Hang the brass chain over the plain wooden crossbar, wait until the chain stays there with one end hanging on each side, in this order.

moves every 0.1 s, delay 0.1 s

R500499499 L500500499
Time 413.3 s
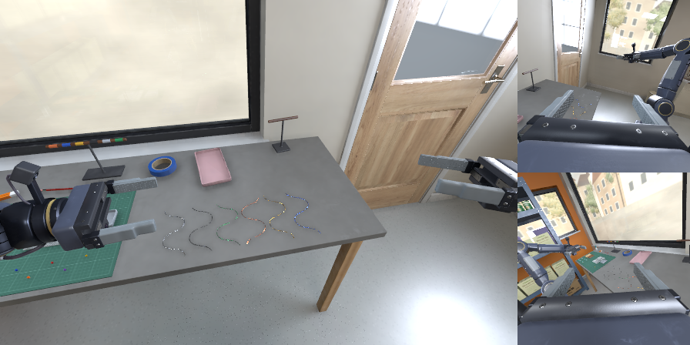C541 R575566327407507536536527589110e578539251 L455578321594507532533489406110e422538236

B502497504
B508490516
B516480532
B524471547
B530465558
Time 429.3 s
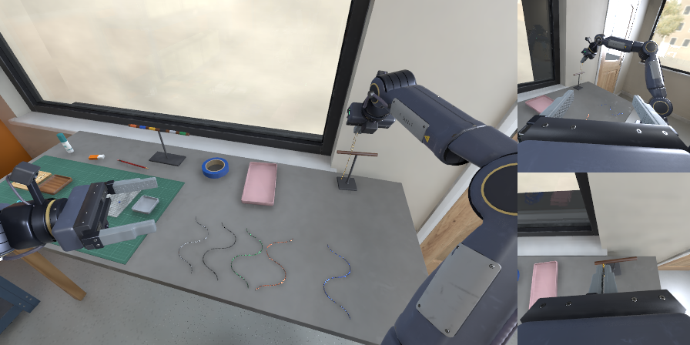C542 R579595408511579560598500482003e580550295 L455578320595507531532489406110e421538235

hold
hold
hold
hold
hold
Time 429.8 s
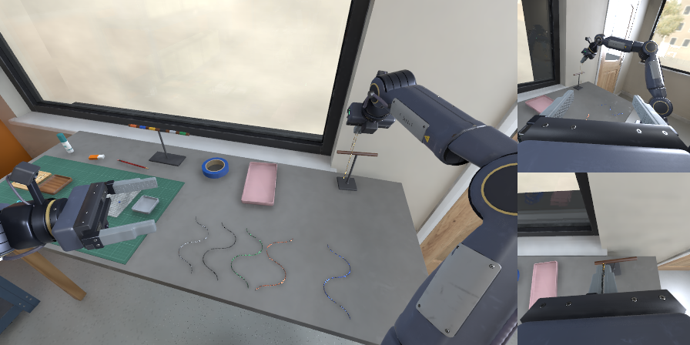C542 R579595408511579560598500482003e580550295 L455578320595507531532489406110e421538235

hold
hold
R501499509
R503499521
R503500533
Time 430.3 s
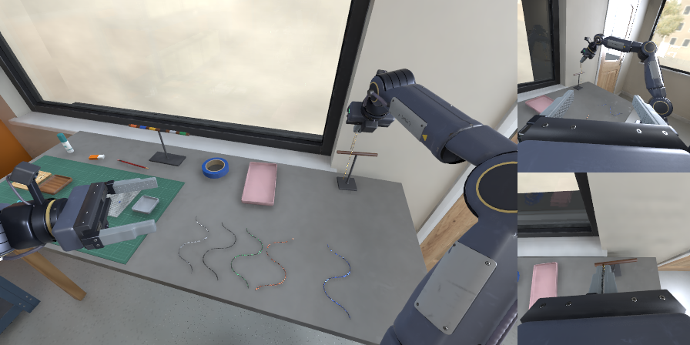C542 R579595411511579560598500482003e580551296 L455578320595507531532489406110e421538236

R504500538
R504504540
R504511536
R503522525
R501529512
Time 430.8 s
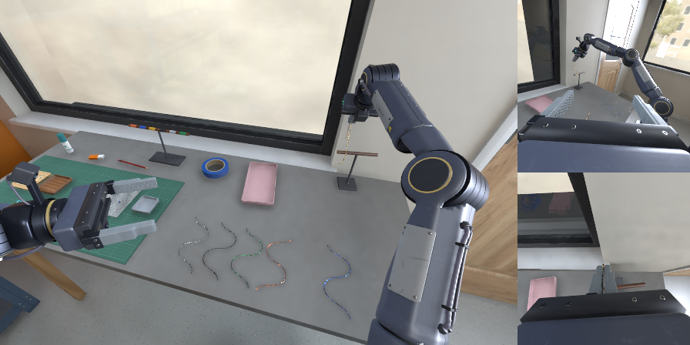C542 R582600431511580560598500482003e575568319 L455578320595507531532489406110e422538235

R501533503
R500536498
R500535497
R500534497
R500527497
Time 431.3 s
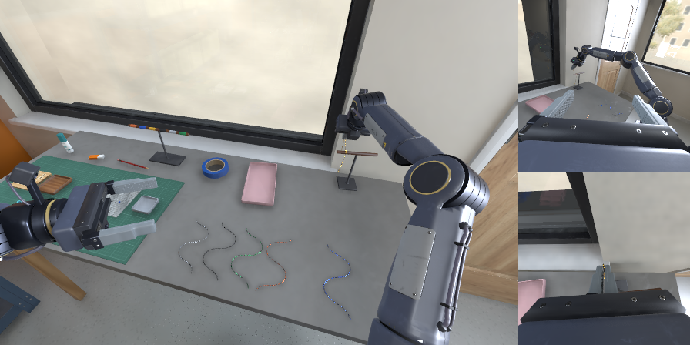C542 R582619432511579560598500482003e579569318 L455578320595507531532489406110e421538235

R500520497
R500510498
hold
hold
hold
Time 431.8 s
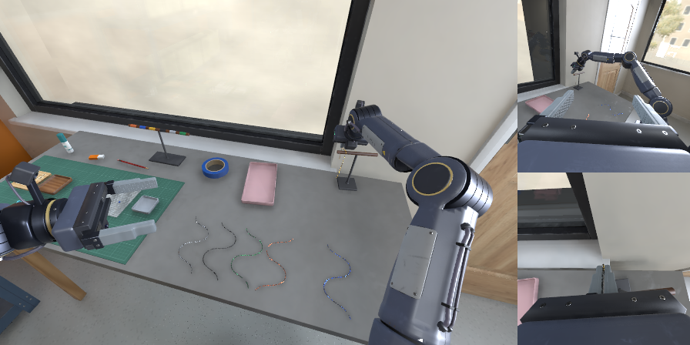C542 R582625431511579560598500482003e580570318 L455578320595507531532489406110e421538235

hold
hold
R499498499
hold
hold
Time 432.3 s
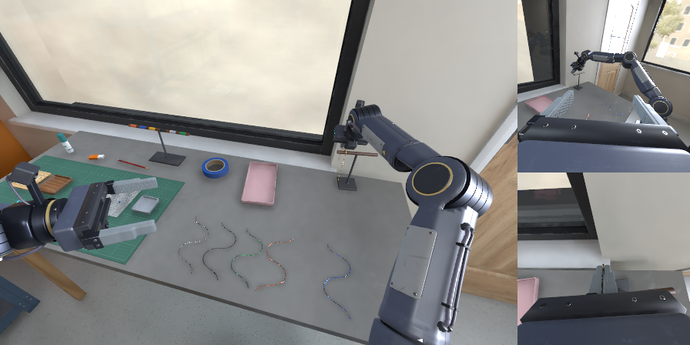C542 R582625431511579560598500482003e580570318 L455578320595507531532489406110e421538235

hold
R500498499500500500512
hold
R500499499
hold
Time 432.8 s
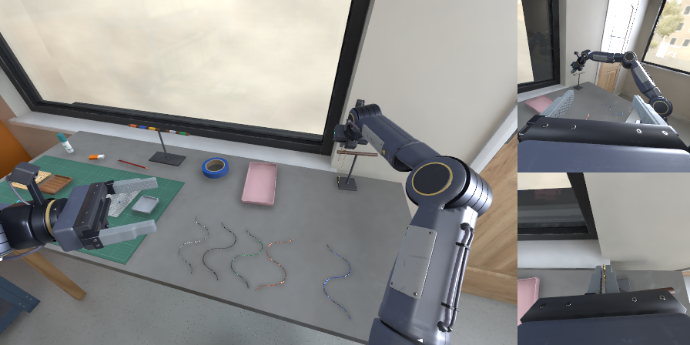C542 R582624431511579560598500482013e580570318 L455578320595507531532489406110e421538235

R500499499500500500520
R500490499
R500478498500500500515
R498467490
R497462480500500500505
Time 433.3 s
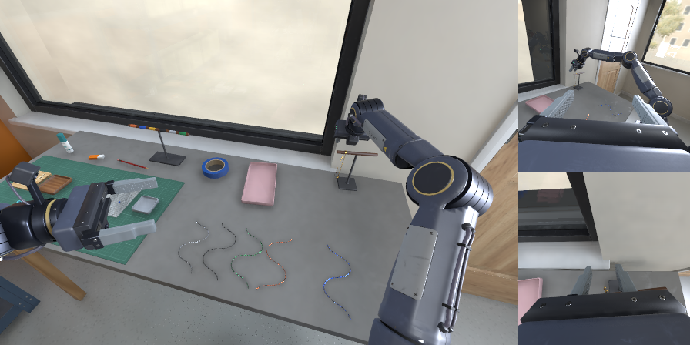C542 R582619431511579560598500482044e579569317 L455578320595507531532489406110e421538235

R496463469
R495471462
R495480466
R496487476
R498493487
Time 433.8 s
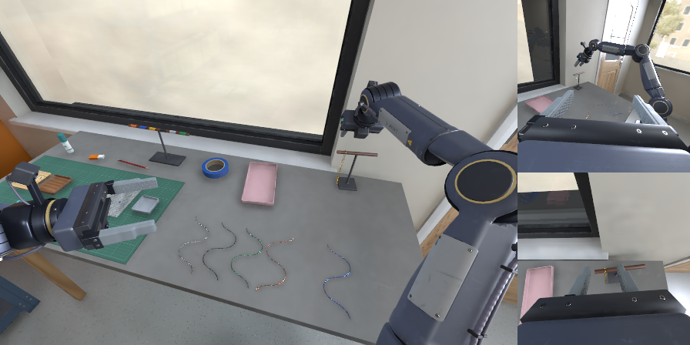C542 R579604416511579560598500482049e581556303 L455578320595507531532489406110e421538236

hold
R500500498
hold
hold
hold
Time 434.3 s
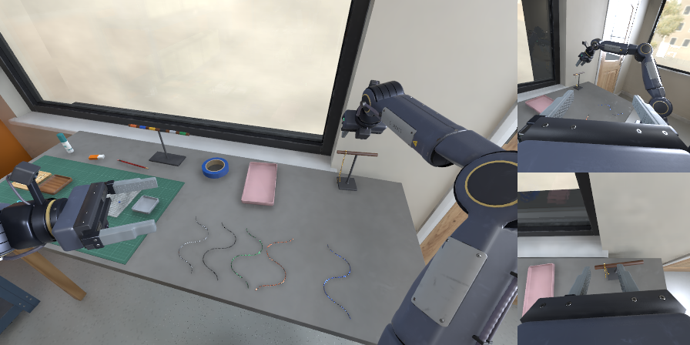C542 R579603413511579560598500482049e581554300 L455578320595507531532489406110e421538235

hold
hold
hold
hold
hold
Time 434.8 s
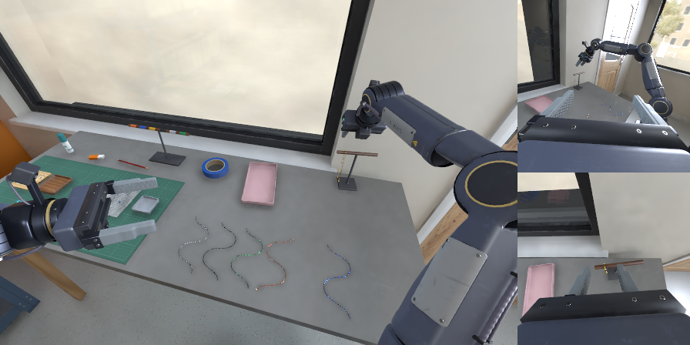C542 R579603413511579560598500482049e581554300 L455578320595507531532489406110e421538235

hold
hold
hold
hold
hold
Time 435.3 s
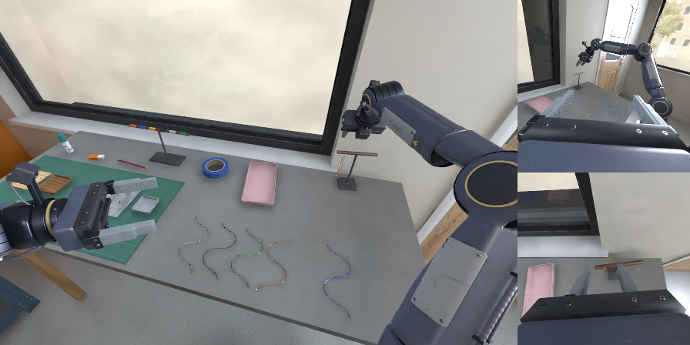C542 R579603413511579560598500482049e581554300 L455578320595507531532489406110e421538235

hold
hold
hold
hold
hold
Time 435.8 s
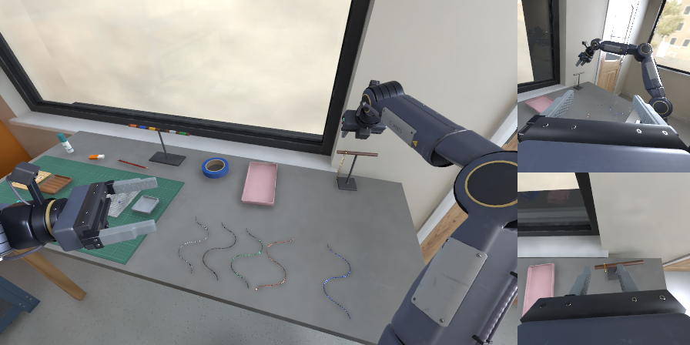C542 R579603413511579560598500482049e581554300 L455578320595507531532489406110e421538235

hold
hold
hold
hold
hold
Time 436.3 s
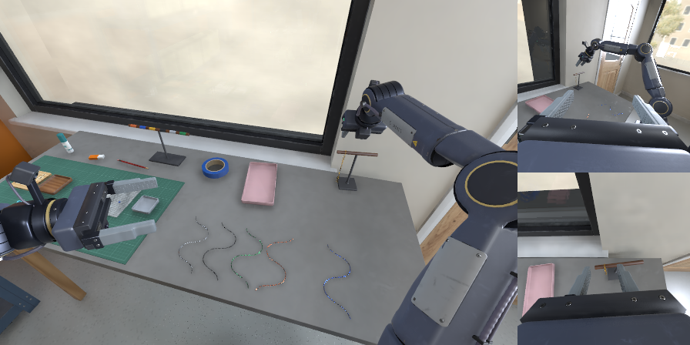C542 R579603413511579560598500482049e581554300 L455578320595507531532489406110e421538235

hold
hold
hold
hold
hold
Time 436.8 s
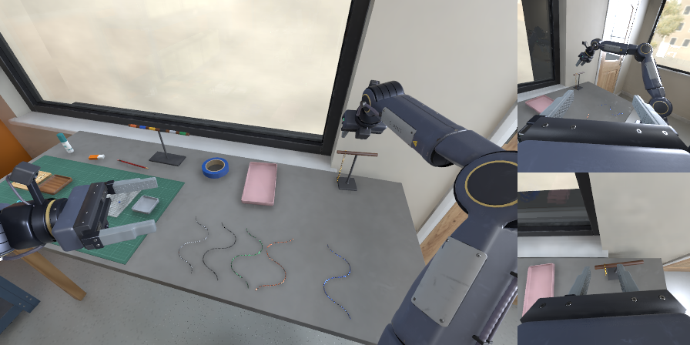C542 R579603413511579560598500482049e581554300 L455578320595507531532489406110e421538235

hold
hold
hold
hold
hold
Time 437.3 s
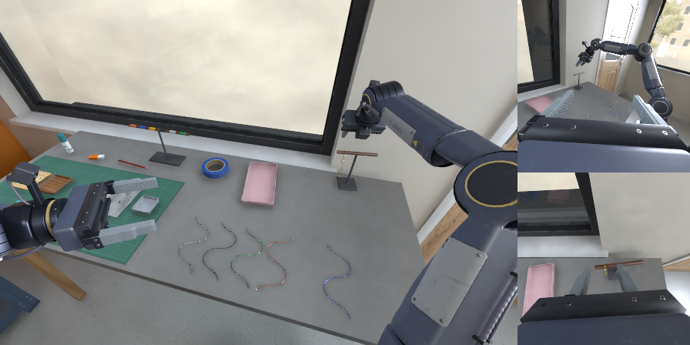C542 R579603413511579560598500482049e581554300 L455578320595507531532489406110e421538235

hold
hold
hold
hold
hold
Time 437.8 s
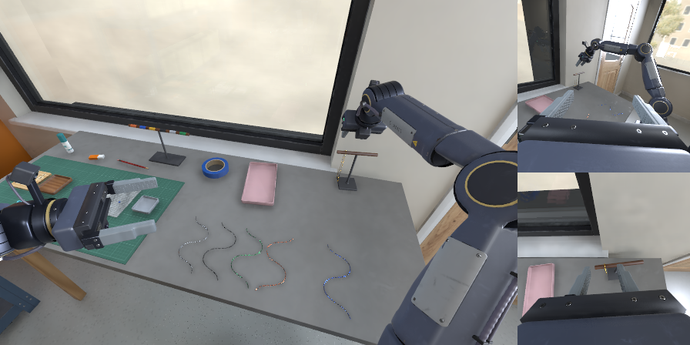C542 R579603413511579560598500482049e581554300 L455578320595507531532489406110e421538235

hold
hold
hold
hold
hold
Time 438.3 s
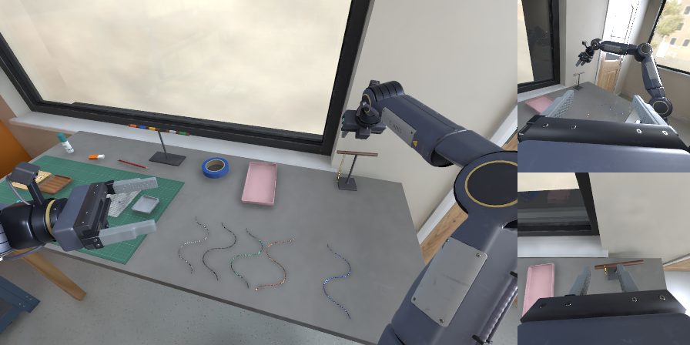C542 R579603413511579560598500482049e581554300 L455578320595507531532489406110e421538235

hold
hold
hold
hold
hold
